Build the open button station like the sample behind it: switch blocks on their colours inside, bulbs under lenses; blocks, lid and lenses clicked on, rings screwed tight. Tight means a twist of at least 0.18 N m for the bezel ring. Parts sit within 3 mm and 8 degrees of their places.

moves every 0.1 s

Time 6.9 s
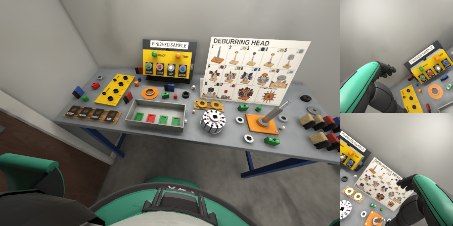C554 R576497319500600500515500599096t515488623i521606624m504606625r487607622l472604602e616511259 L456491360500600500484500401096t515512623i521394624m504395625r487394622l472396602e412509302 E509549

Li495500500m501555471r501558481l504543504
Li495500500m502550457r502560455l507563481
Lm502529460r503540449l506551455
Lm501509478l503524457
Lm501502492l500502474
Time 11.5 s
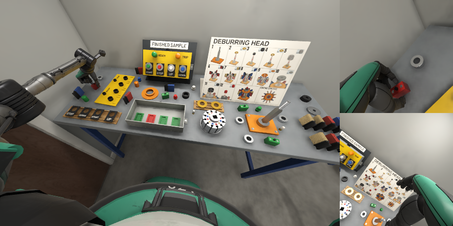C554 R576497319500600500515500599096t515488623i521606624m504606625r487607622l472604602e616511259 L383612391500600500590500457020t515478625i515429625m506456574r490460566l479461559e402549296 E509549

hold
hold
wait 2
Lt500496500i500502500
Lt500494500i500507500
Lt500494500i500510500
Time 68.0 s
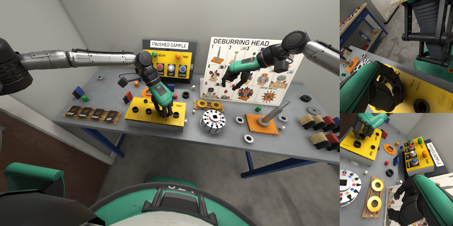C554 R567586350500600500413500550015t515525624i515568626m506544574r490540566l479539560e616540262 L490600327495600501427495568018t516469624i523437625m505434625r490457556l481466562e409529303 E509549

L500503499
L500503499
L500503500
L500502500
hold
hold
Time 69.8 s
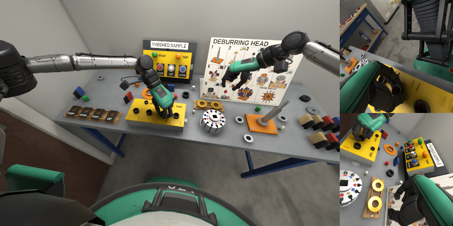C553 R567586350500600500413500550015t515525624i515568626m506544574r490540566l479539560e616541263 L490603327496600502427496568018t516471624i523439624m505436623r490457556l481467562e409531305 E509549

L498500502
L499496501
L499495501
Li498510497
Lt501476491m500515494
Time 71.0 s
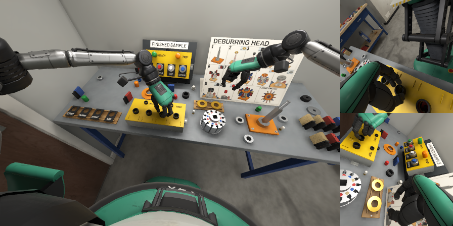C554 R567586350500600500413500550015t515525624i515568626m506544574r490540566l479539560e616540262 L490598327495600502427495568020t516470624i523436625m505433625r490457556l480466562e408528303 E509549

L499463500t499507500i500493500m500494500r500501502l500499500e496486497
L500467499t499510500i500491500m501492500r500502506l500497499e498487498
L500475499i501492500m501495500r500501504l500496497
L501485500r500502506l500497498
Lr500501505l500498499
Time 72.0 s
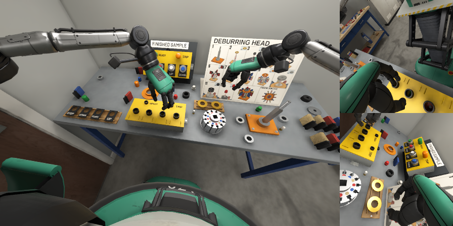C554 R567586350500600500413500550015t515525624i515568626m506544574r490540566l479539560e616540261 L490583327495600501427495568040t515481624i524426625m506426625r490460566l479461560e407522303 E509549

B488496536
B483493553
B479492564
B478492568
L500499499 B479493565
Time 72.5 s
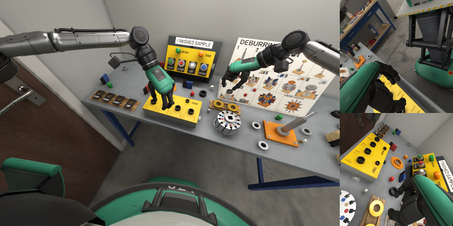C554 R567585350500600500413500550015t515525624i515568626m506544574r490540566l479539560e617540261 L490583327495600502427495568040t515481624i524426625m506426625r490460566l479461560e409522306 E509549

B483494554
B488495538
B495498518
hold
hold
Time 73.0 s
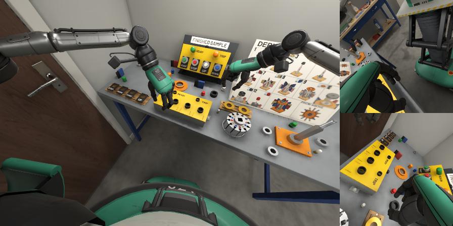C554 R567586350500600500413500550015t515525624i515568626m506544574r490540566l479539560e616540262 L490583327495600502427495568040t515481624i524426625m506426625r490460566l479461560e407522302 E509549

hold
hold
hold
hold
hold
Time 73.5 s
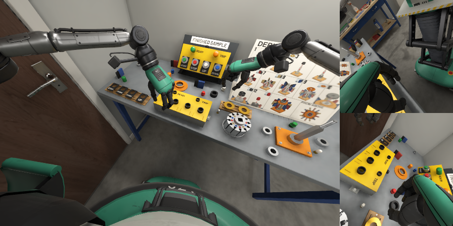C554 R567585350500600500413500550015t515525624i515568626m506544574r490540566l479539560e616540262 L490583327495600502427495568040t515481624i524426625m506426625r490460566l479461560e407522302 E509549

hold
hold
hold
R500502499e498511500 L501502499e498519501
R500508500e494535502 L501508499e497557501
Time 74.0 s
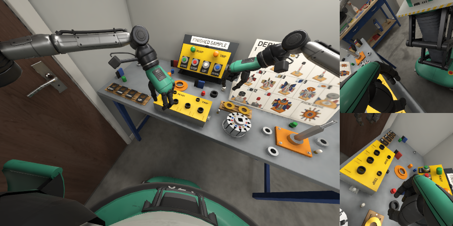C554 R567586350500600500413500550015t515525624i515568626m506544574r490540566l479539560e616541262 L490583327495600502427495569040t515481624i524426625m506426625r490460566l479461560e407524302 E509549

R500516500e490554503 L500515500e500586499
R501517501e487557504 L498517502e507589497
R501507501e486544504 Le513570495
Re489525503 Le512541496
hold
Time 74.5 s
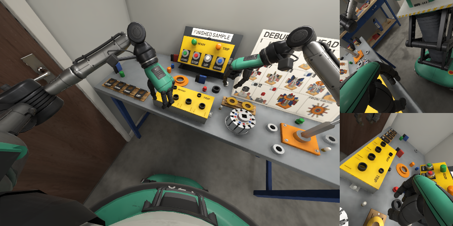C555 R566585348500600500413500550015t515525624i515568626m506544574r490540566l479539560e610558261 L489582325495600501427495568040t515481624i524426625m506426625r490460566l479461560e410553298 E509549

hold
hold
hold
Ri500501500
Rt500494501i500508501
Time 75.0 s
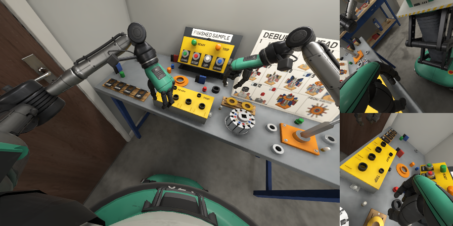C555 R566585348500600500413500550016t515525624i515569626m506544574r490540566l479539560e609558261 L489583325495600501427495569040t515481624i524426625m506426625r490460566l479461560e410554299 E509549

Rt500482502i499520501
Rt500470500i500531499
Rt501469498i501529497
Rt500478497
hold
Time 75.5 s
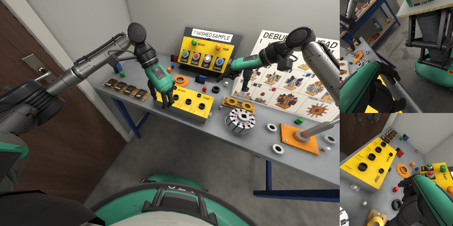C555 R566585348500600500413500550069t515489624i515604624m506544574r490540566l479539560e609558261 L489583325495600501427495569040t515481624i524426625m506426625r490460566l479461560e410554299 E509549

hold
hold
R489500501t500503501i499492501 L493496509500495500500
R476500502t500509501i499486501 L485493519500489500500
R459499504t500511501i499484497 L474493534500479499500
R448499506t500512500i500487491 L466496543500470499500
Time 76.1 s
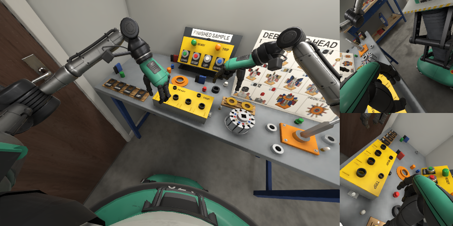C555 R558585349500600500413500550056t515496624i515591625m506544574r490540566l479539560e607559264 L484581332495600501418495557040t515481624i524426625m506426625r490460566l479461560e407552297 E509549

R439499507500499500500t501510497i501488484 L461498550500461499500
R437500507t500511491i500496492 L460499551501456499500
R437499507500499500500t501512485i501497493 L461499550501453499500
R437499506t501517493i501493500m500500499r500500499l500500499 L463499548502452500500
R437499506500499500500t499498500i500498497m499500500r500500501l500501500 L464499546502451500500
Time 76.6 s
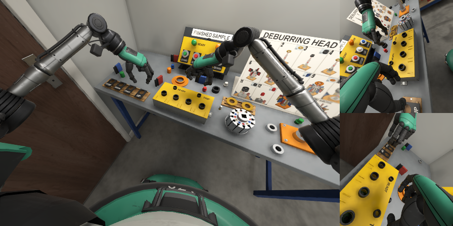C555 R527585352500600500412500548032t516515612i516579611m506544574r490540566l479539560e592561276 L465580356497600497401497487040t515481624i524426625m506426625r490460566l479461560e397550290 E509549

R438500507500499501500t500499497m500500501 L465499546502451500500e487491490
R437499507501498501500t500506496i501494498m500500499r500500499l500500499 L464500547502452499500e491491494
R437500507t502523491i503482495m500500497r500500497l500500497 L464500548502452500500
R437502507500499500500t500500498i500501500m500499500r500501500l500499500 L463500549502453500500
R438503507500499500500t500493497i499508499m500500501r500500501l500500501 L463499550503456501500
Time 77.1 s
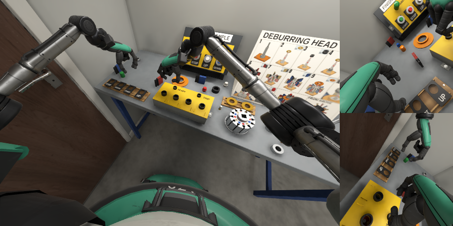C555 R496585356500600499411500546012t517528608i517566607m506543572r490540564l479539558e571559287 L447580380500600498443498418040t515481624i524426625m506426625r490460566l479461560e394546289 E509549

R438506507t499486500i498513502e453488513 L466500546503464501500
R438510506501499500500e455481512 L471499539502472501500
R440516505e456476510 L479499530501481501500
R445521505500499501500e455475506 L486499521501488501500
R458528505e460483501 L493500511
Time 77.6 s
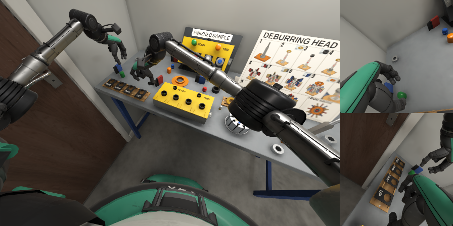C555 R466592359501600499410501545032t516514608i516579609m506544574r490540566l478539559e548549293 L434580398501600499484500401040t515481624i524426625m506426625r490460566l479461560e401545296 E509549

R472532504e468492498
R486529502501500500500e482498497
R495523501e492500498
R500513501e499501499
Re500501499
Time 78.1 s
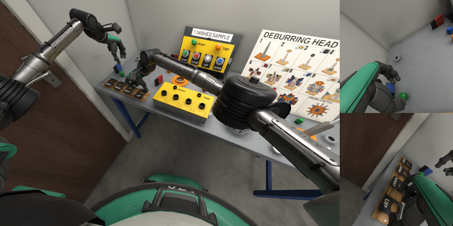C555 R458604360500600499410501544032t516514608i516579609m506544574r490540566l478539559e538547292 L433580399500600500485500401040t515481624i524426625m506426625r490460566l479461560e402545296 E509549

hold
hold
hold
R501489501
R503478503e506485504
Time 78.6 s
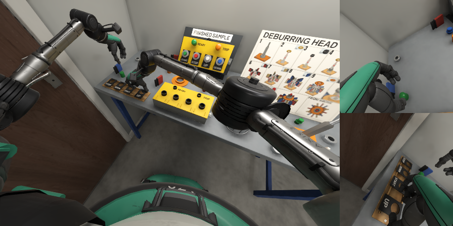C555 R458603361500600499410501544032t516514608i516579609m506544574r490540566l478539559e538547292 L433580399500600500485500401040t515481624i524426625m506426625r490460566l479461560e402545296 E509549

R509471510e505480505
R515474515e503481504
R516483517e499485501
R513492515
R507498509
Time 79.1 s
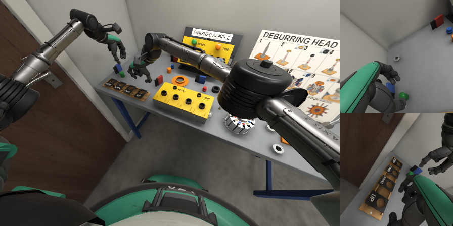C555 R464593367500600500410500544032t516514608i516579609m506544574r490540566l478539559e538539293 L433580399500600500485500401040t515481624i524426625m506426625r490460566l479461560e402545296 E509549

hold
hold
R497507495
R493516491
R490522486501499501500
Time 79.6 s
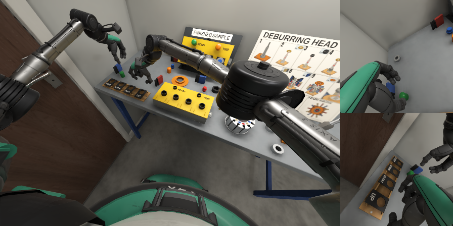C555 R464595366500600500410500544032t516514608i516579609m506544574r490540566l478539559e538540293 L433580399500600500485500401040t515481624i524426625m506426625r490460566l479461560e402545296 E509549

R489523485
R490525487
R492527490
R496525495
R499519498
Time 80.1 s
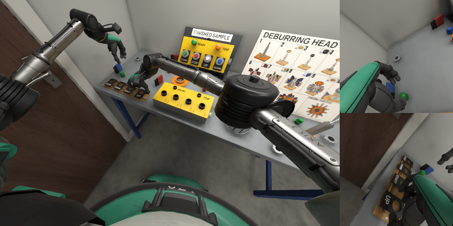C555 R459608361499600500410499543032t516514608i516579609m506544574r490540566l478539559e538547292 L433580399500600500485500401040t515481624i524426625m506426625r490460566l479461560e402545296 E509549

R500510500
hold
hold
hold
hold
R500504501500500499500
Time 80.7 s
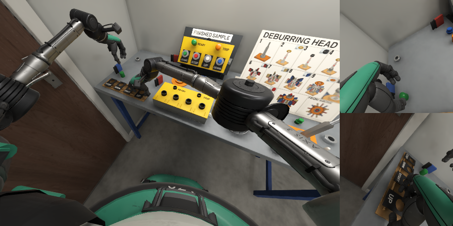C555 R459611361499600500410499543032t516514608i516579609m506544574r490540566l478539559e537548291 L433580399500600500485500401040t515481624i524426625m506426625r490460566l479461560e402545296 E509549

R500507502
R499506501
R500502501500499500500
hold
R500499500500500500500
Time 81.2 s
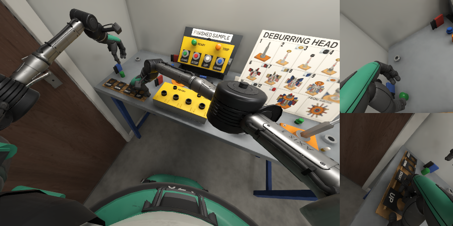C555 R459613362500600500410500543032t516514608i516579609m506544574r490540566l478539559e534549290 L433580399500600500485500401040t515481624i524426625m506426625r490460566l479461560e402545296 E509549

hold
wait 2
R500501500
R500502501
hold
hold
